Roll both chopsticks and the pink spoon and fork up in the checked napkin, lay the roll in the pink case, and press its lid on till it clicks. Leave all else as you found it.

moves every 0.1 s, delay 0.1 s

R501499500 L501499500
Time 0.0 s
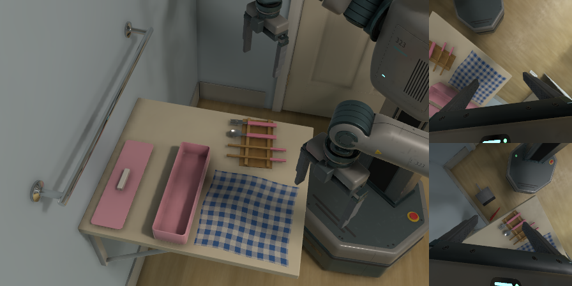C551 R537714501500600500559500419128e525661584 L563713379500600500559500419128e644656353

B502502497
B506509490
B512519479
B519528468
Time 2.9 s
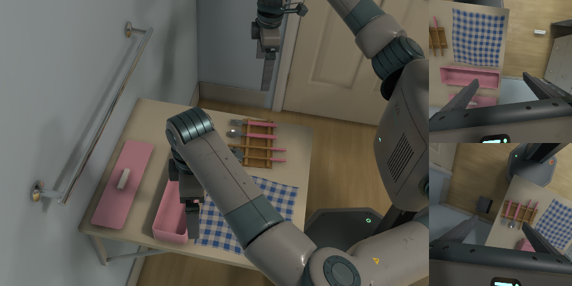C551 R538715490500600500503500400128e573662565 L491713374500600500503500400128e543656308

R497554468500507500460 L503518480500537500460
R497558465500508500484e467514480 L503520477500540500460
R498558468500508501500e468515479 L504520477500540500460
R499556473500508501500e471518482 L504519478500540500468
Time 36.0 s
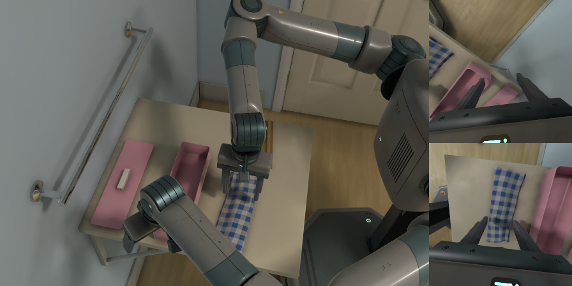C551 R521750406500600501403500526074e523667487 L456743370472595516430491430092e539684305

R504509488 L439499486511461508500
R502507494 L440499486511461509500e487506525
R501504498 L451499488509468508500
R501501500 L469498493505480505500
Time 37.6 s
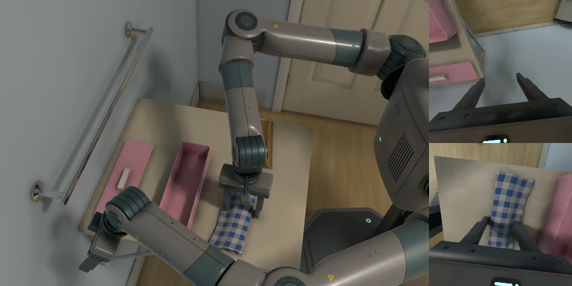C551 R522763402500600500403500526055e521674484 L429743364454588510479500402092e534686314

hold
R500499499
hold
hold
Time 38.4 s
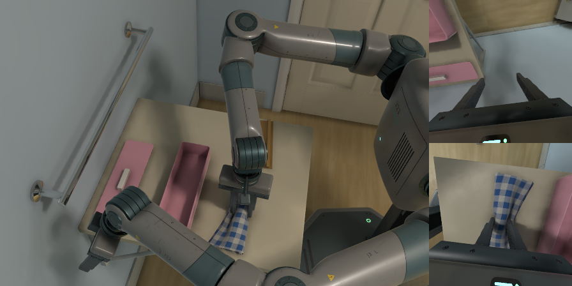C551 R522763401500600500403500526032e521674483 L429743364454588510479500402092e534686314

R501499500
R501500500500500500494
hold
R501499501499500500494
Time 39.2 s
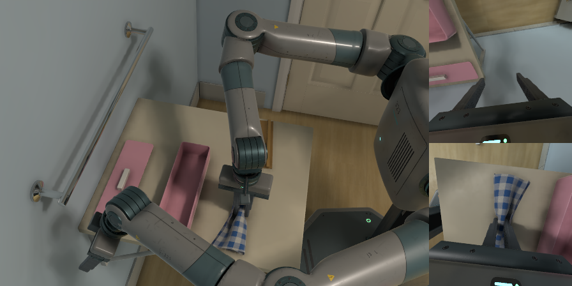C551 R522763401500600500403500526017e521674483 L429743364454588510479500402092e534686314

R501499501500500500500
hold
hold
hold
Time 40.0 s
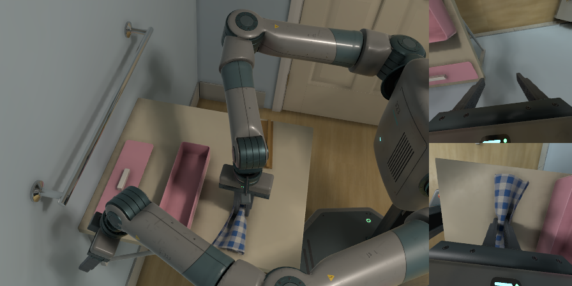C551 R522760401500600500403500526017e522671483 L429743364454588510479500402092e534686314

R498443501
R493445503
R480457507
R466472512500499500500
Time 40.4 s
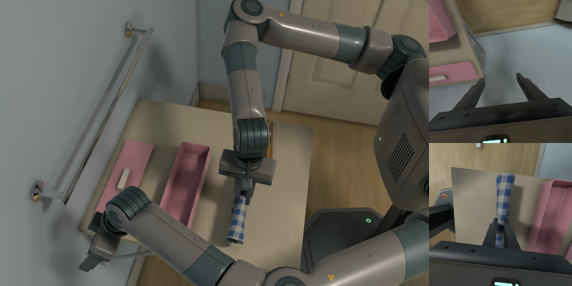C551 R521745401500600500403500526017e524664485 L429743364454588510479500402092e534686314

R453487516
R446496518500498500500e499507509
R442500519
R441501519500498501500
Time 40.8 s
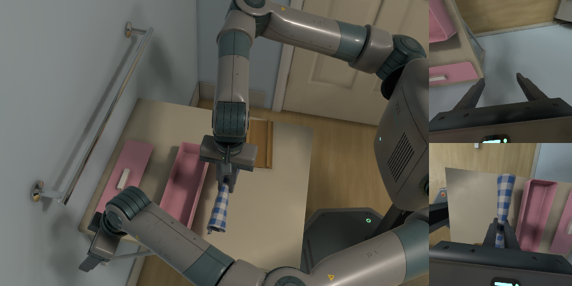C551 R506738406501600500403501524017e524663489 L429743364454588510479500402092e534686314

R442501519
R445501518500498501500
R461501514
R478500508
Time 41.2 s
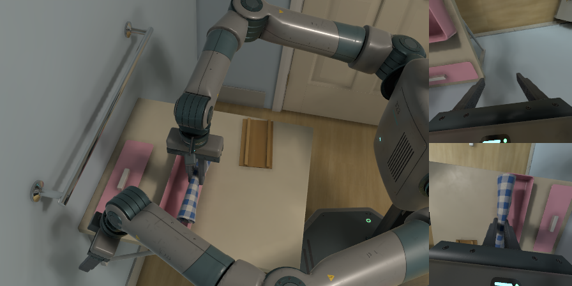C551 R486739412501600500403501523017e523667489 L429743364454588510479500402092e534686314

hold
hold
hold
hold
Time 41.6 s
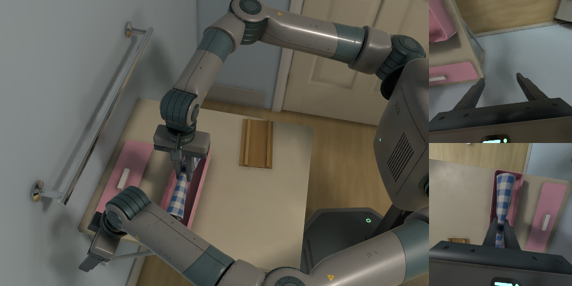C551 R483739413500600500402500522017e523667489 L429743364454588510479500402092e534686314

hold
hold
hold
hold
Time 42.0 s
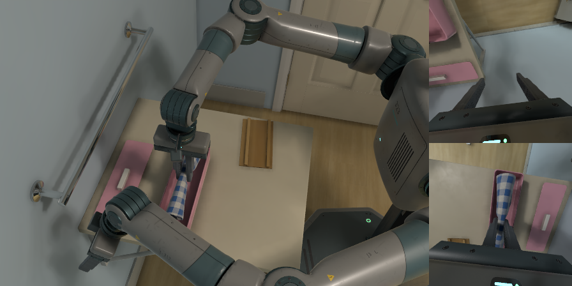C551 R483739413500600500402500522017e523667489 L429743364454588510479500402092e534686314

hold
hold
hold
hold
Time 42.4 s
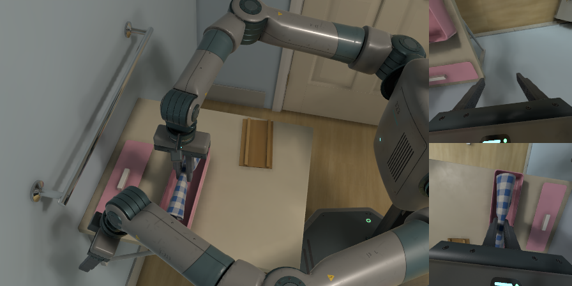C551 R483739413500600500402500522017e523667488 L429743364454588510479500402092e534686314

hold
hold
hold
hold
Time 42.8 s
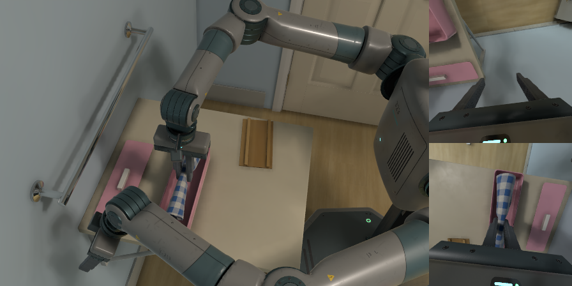C551 R483739413500600500402500522017e523667488 L429743364454588510479500402092e534686314

hold
hold
hold
R504499517500499500500
R507499531500498500500
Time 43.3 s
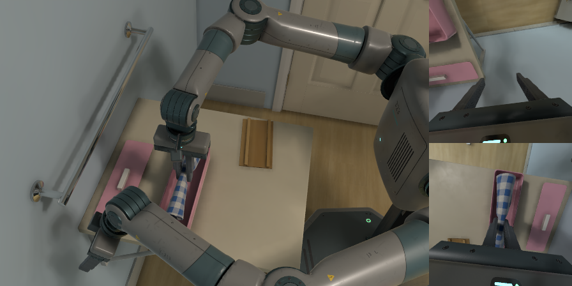C551 R483739413500600500402500522017e523667489 L429743364454588510479500402092e534686314

R508498533
R506498522
hold
R502499502
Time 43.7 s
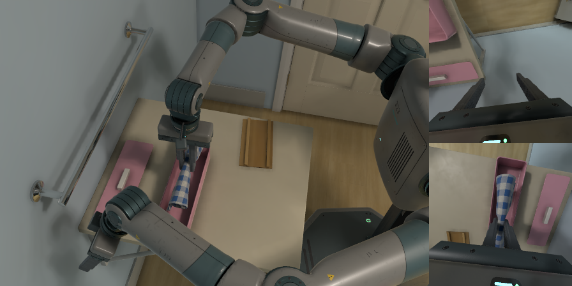C551 R485739422500600500402500520017e525667498 L429743364454588510479500402092e534686314

hold
hold
hold
hold
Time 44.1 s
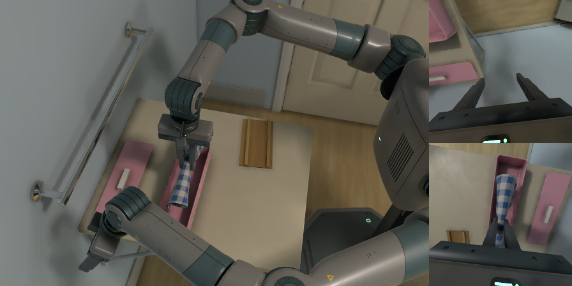C551 R485739423500600500402500520017e525667498 L429743364454588510479500402092e534686314

hold
hold
hold
hold
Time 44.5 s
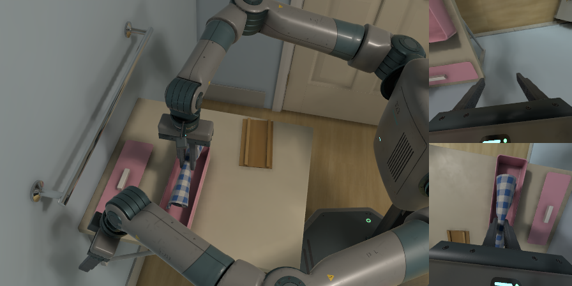C551 R485739423500600500402500520017e525667498 L429743364454588510479500402092e534686314

hold
hold
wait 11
R505499518
R508499532
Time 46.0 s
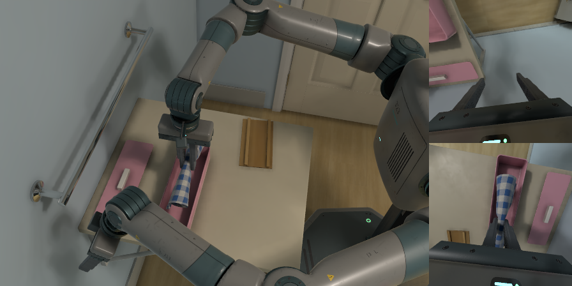C551 R485739423500600500402500520017e525667498 L429743364454588510479500402092e534686314

R508499534
R505498522
hold
hold
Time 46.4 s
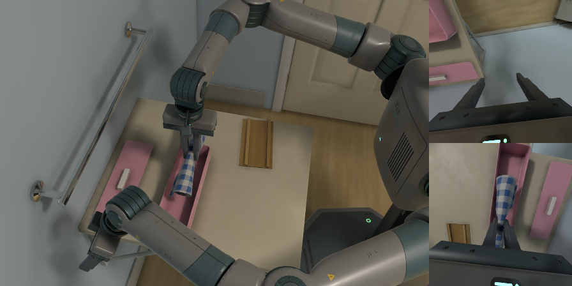C551 R487739432500600500402500520017e527667507 L430743364454588510479500402092e534686314

R501499500
hold
hold
R501499501
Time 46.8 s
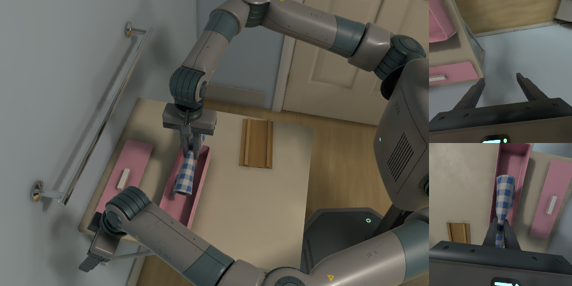C551 R487739432500600500402500520017e527667507 L429743364454588510479500402092e534686314

hold
hold
hold
hold
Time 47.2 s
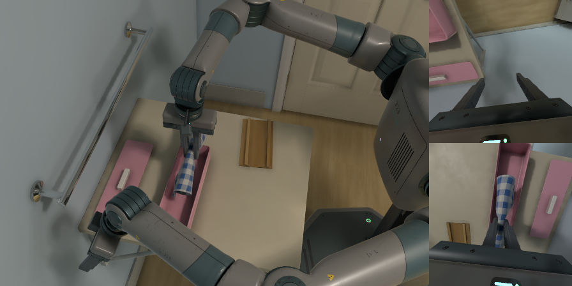C551 R487739432500600500402500520017e527667507 L429743364454588510479500402092e534686314

hold
R498499483e495500481
R494499465e492499464
R492499450
R492499449
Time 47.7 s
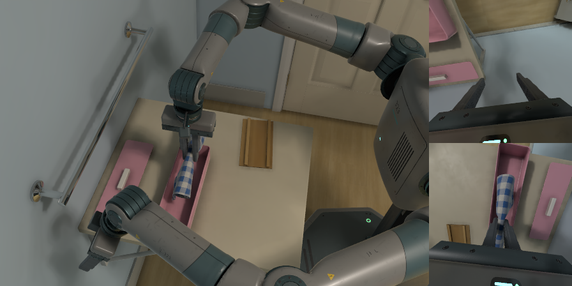C551 R485739426501600500402501520017e525666498 L429743364454588510479500402092e534686314

R494499462
R497498479
hold
hold
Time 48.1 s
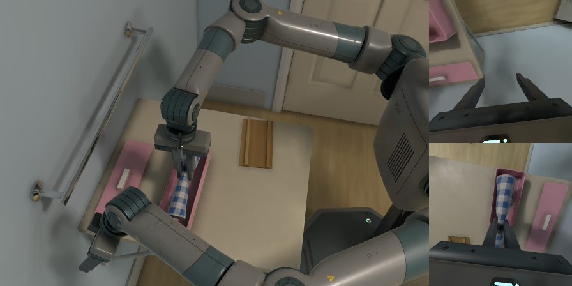C551 R483739414500600501402500520017e523667489 L429743364454588510479500402092e534686314

hold
hold
hold
hold
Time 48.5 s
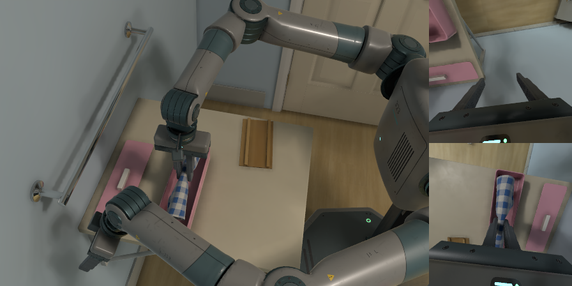C551 R483739414500600500402500520017e523667489 L429743364454588510479500402092e534686314

hold
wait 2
R504499519
R507499534
R507499536
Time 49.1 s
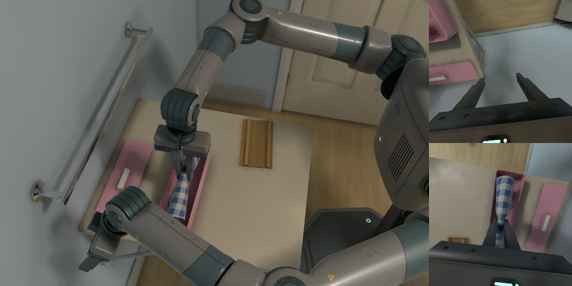C551 R484739416500600501402500520017e524666493 L429743364454588510479500402092e534686314

R505499524
R503499509
R502499502500500500500
hold
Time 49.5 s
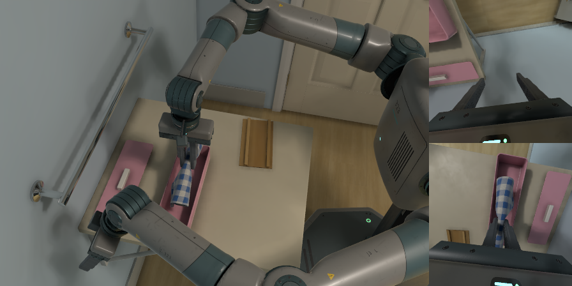C551 R485739424500600500402500520017e525666499 L429743364454588510479500402092e534686314

hold
hold
hold
hold
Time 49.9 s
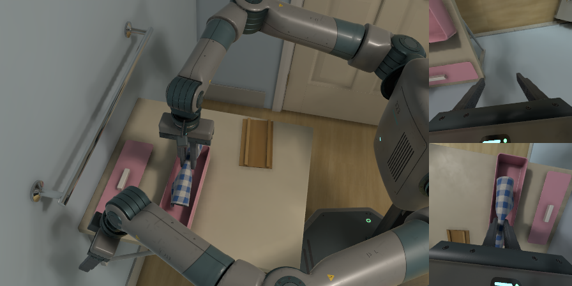C551 R485739424500600500402500520017e525666499 L429743364454588510479500402092e534686314

hold
hold
hold
hold
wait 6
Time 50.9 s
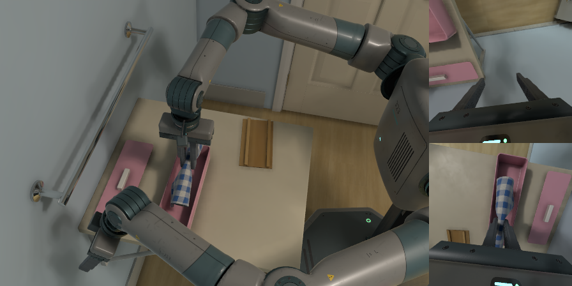C551 R485739424500600500402500520017e525666499 L429743364454588510479500402092e534686314

hold
hold
R498499483
R494499465
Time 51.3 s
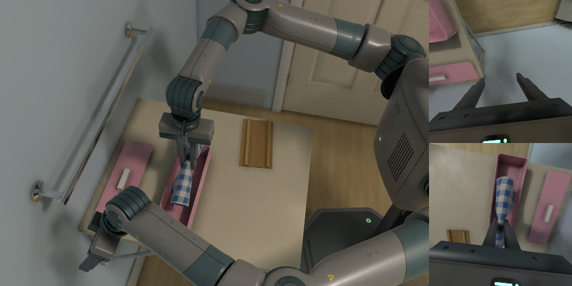C551 R485739423500600500402500520017e525667498 L429743364454588510479500402092e534686314

R492499450
R492499449
R495499463500501501500
R497498480
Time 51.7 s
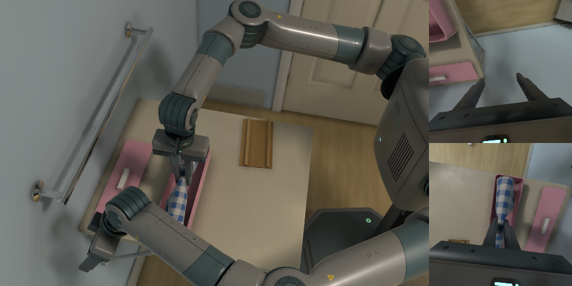C551 R482739407501600501402500521017e522668482 L429743364454588510479500402092e534686314

hold
R500498500
hold
hold
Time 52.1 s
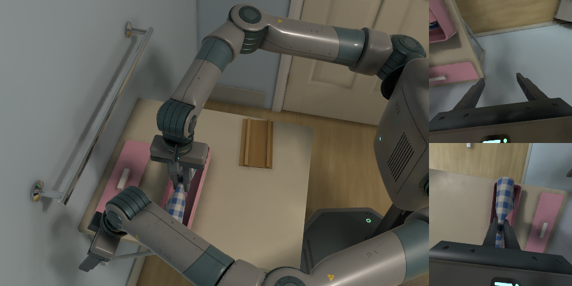C551 R481739405500600500402500521017e522668480 L429743364454588510479500402092e534686314

hold
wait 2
R504499518
R507499532500499500500
R507499534
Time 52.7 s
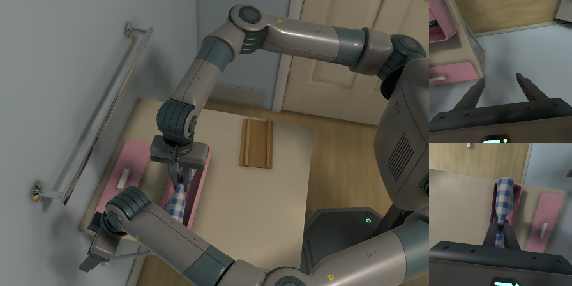C551 R482739407500600500402499521017e523667485 L429743364454588510479500402092e534686314

R505499523
hold
hold
R501499500
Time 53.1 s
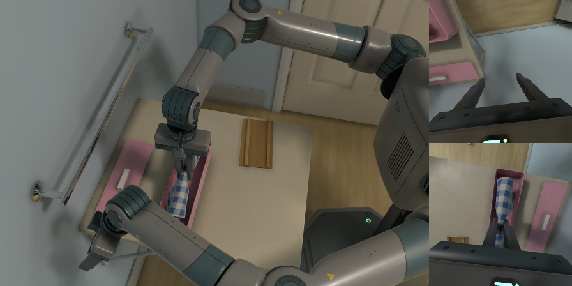C551 R483739415500600500402500520017e523667490 L429743364454588510479500402092e534686314

hold
hold
hold
hold
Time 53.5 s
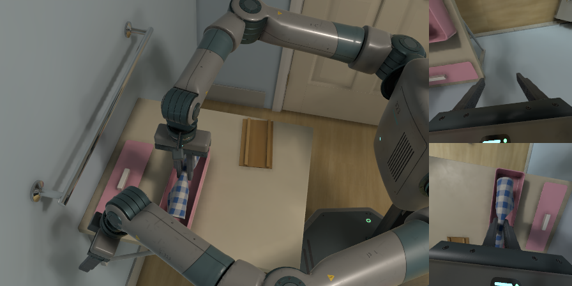C551 R483739415500600500402500520017e523667490 L429743364454588510479500402092e534686314

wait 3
R503499511
R505499521e503497518
R507499529e505496527
R507498530e505498527
